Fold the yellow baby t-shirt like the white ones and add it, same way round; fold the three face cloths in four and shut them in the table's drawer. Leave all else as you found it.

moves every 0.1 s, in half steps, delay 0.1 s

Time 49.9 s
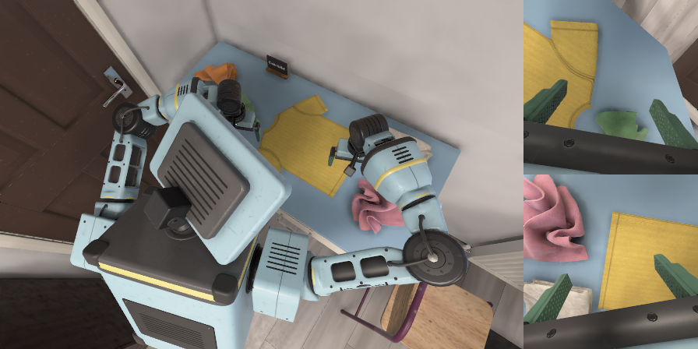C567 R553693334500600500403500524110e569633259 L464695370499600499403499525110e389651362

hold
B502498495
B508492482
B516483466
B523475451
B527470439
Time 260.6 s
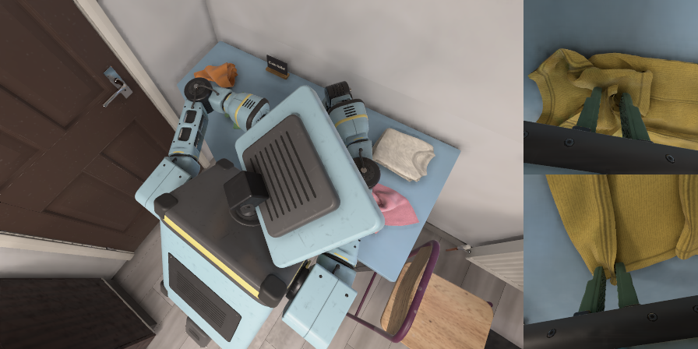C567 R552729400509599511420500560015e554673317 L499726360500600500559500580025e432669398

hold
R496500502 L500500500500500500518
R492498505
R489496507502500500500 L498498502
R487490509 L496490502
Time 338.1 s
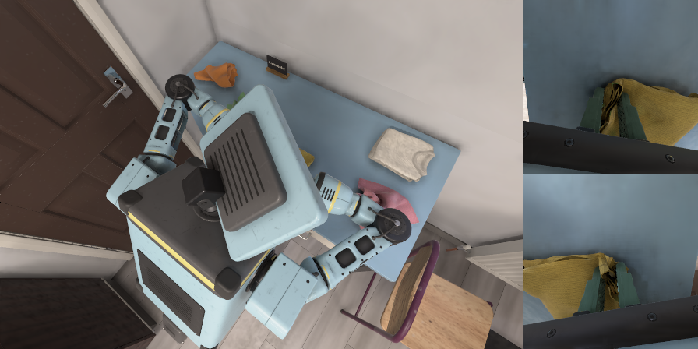C567 R503731337499595532439525425016e571687283 L481732354519597514556477580017e417664399

R504506504502502498500 L503506506502500500496
R505506506500500498496 L503506506
R505506506500500498500 L502508504502500500496
R505506506502500500497
L502508504500500500497
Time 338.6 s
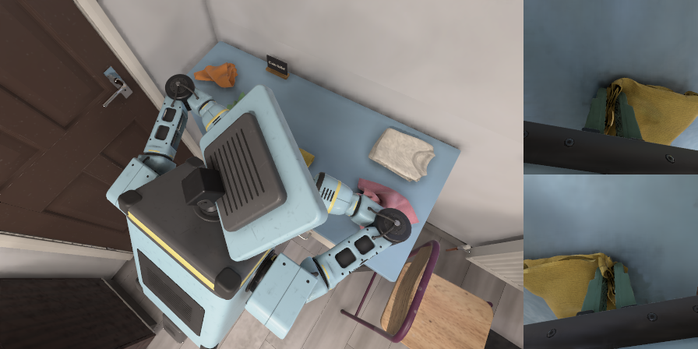C567 R504731338501594534439527426009e571687283 L482732355521596516556475579013e417664399

hold
L500508502498500502497
R502508502498502500497 L500508502498500502497
R502508502498502500506 L500508502500500502497
R500508500498500500506
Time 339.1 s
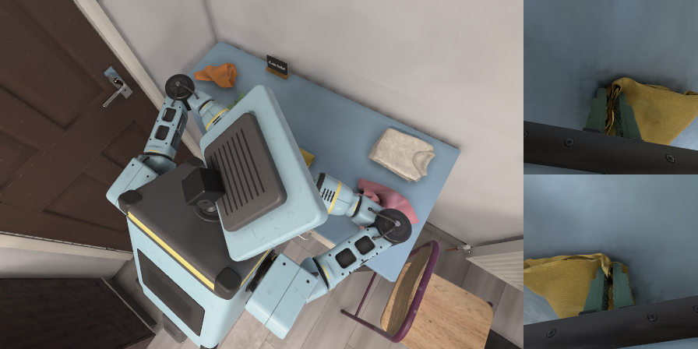C567 R504731338501594535438528426008e571687283 L482732355521597516556475579011e417664399

L500508500498500500497
hold
hold
R502500502498500502500 L500502502
R502494504496500504500 L500494504
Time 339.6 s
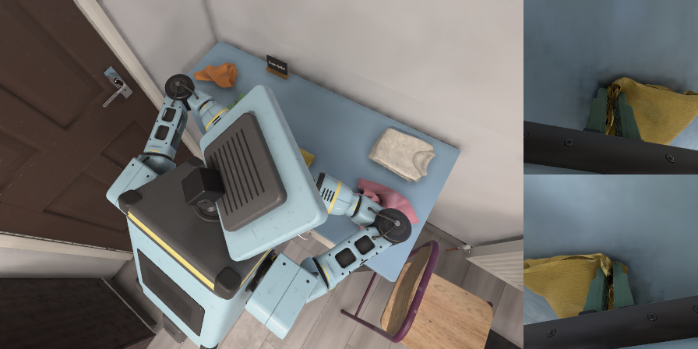C567 R504731338501594534438528426008e571687283 L482732355521596516556475579011e417664399

R505484506497500506500 L503484506
R505476508499498506500 L505474508498500500497
R507468509500498504500 L507466507
R507462513498500504500 L509462511498500500500
R512456517496500504500 L512454517496500502500
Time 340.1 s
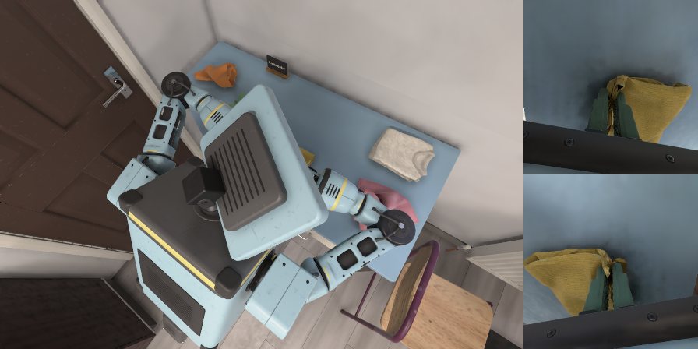C567 R506725340496594533438524425007e572685282 L483725356521597515556476579009e415661399

R516448523495498507500 L514446523492500505500
R521440528493498507500 L519440528493502507500e493470495
R523436534492498505500 L523438534492502505500e493470495
R525438538492498505500 L525440538492500505500
R526442544494498505500 L526444542493500507500
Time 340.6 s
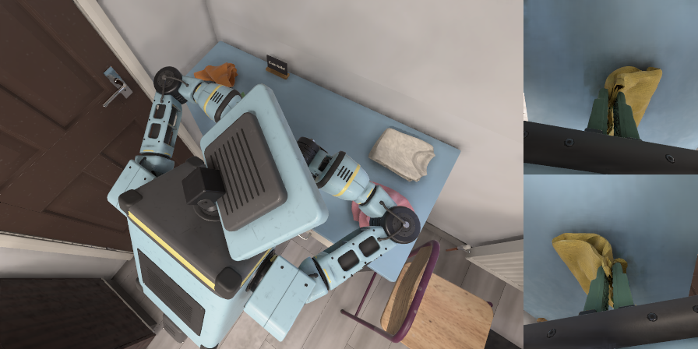C567 R511709347491596527438516423007e572677283 L488710364517598508557484580009e413655398

R528448546494498505500 L528446544495502507500
R526448546492498505500 L528446546494502505500
R524448544492502505500 L528450548492504505500
R522450544494508505500 L527450550492510505500
R520450540495510507500e482466522 L524450548495512507500
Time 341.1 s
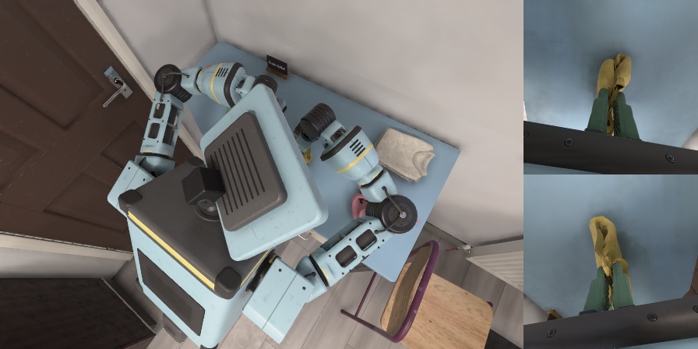C567 R518695360486597520437507422007e568669289 L496695376511599501560493579009e416651397

R513452533495510507500 L520452544495514507500
R502454526499516506500 L518456541496518504500
R494458521501522506500 L514460541500522504500
R490460519503526506500 L509460537502526504500
R488462519503526506500 L507460536500526504500
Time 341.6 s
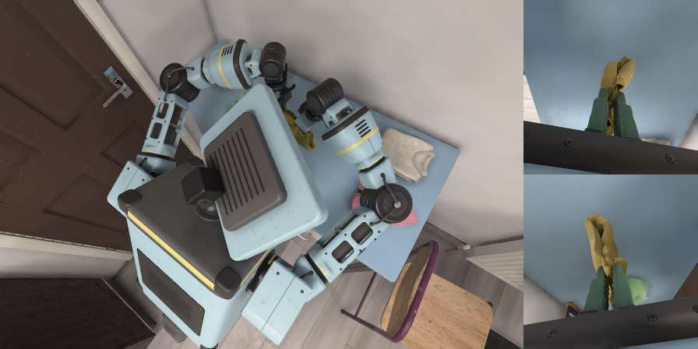C567 R519683367483597520426501433007e564662295 L501683388506600496573499568009e422648394

R486464519505526506500 L505464534500526504500e521480484
R483468518503524506500 L501468530502526504500
R489480509502514504500 L499480516502516502500
R496492502
R500500500500502500500
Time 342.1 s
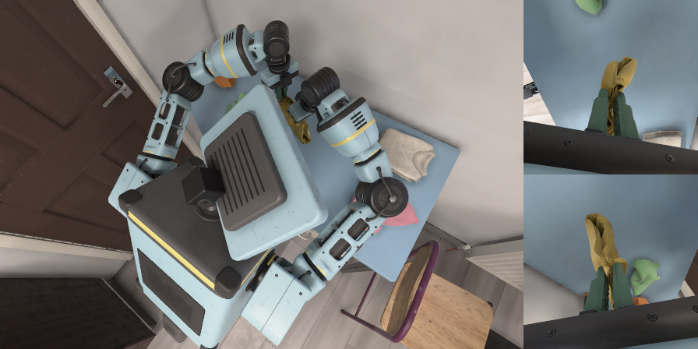C567 R515675371484595526415499447007e560657298 L501675395503600495585501553008e427644391

hold
R500500500
hold
hold
hold
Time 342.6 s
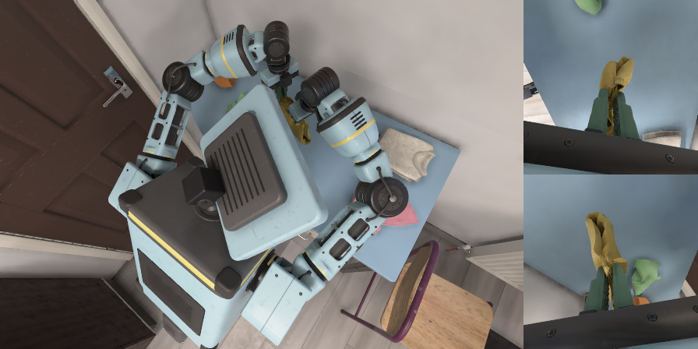C567 R516675371484595525415499448007e560657298 L501676395503600495585500553008e427644391

hold
hold
hold
hold
hold
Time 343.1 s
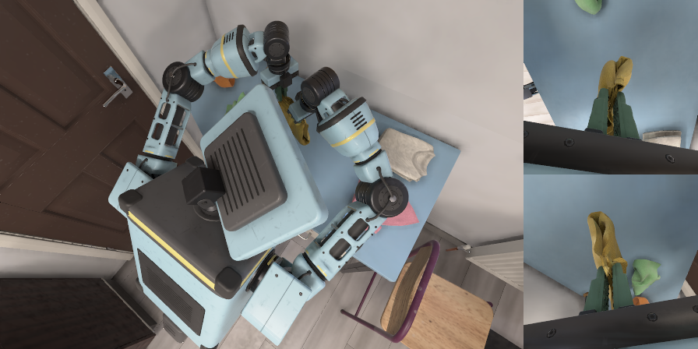C567 R516675371484595525415499448007e560657298 L501676395503600495585500553008e427644391

hold
hold
hold
hold
hold
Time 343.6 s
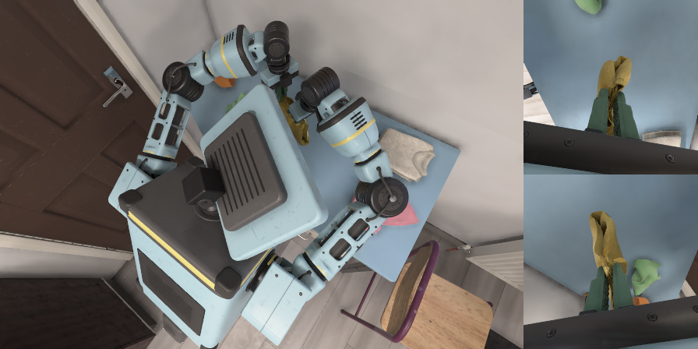C567 R516675371484595525415499448007e560657298 L501676395503600495585500553008e427644391

hold
hold
hold
hold
hold
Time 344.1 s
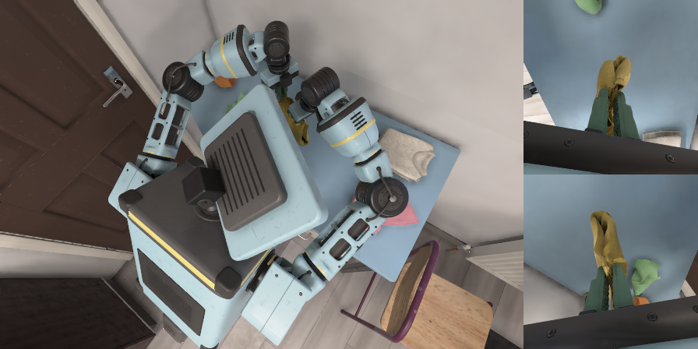C567 R516675371484595525415499448007e560657298 L501676395503600495585500553008e427644391

hold
hold
hold
hold
hold
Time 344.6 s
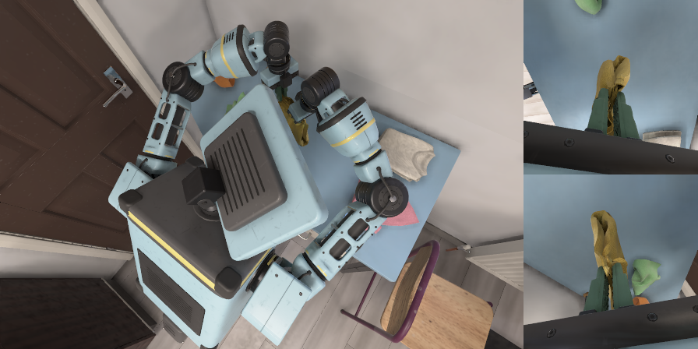C567 R516675371484595525415499448007e560657298 L501676395503600495585500553008e427644391

hold
hold
hold
hold
hold
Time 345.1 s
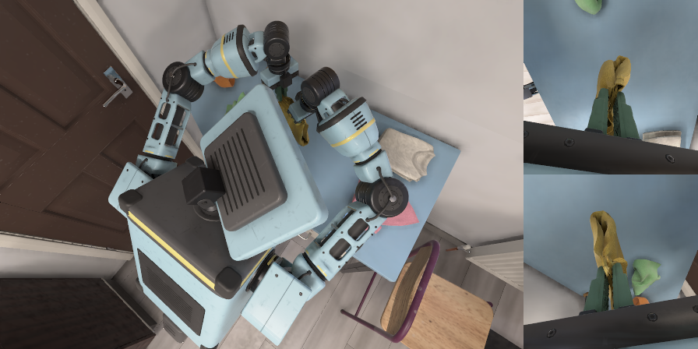C567 R516675371484595525415499448007e560657298 L501676395503600495585500553008e427644391

hold
R514500503502508502500 L521500506502510502500
R527502506506516501500 L539502513504516504500
R535502507506518503500e516502480 L549504514504518504500
R535502507506518503500e515500483 L552502516504520502500
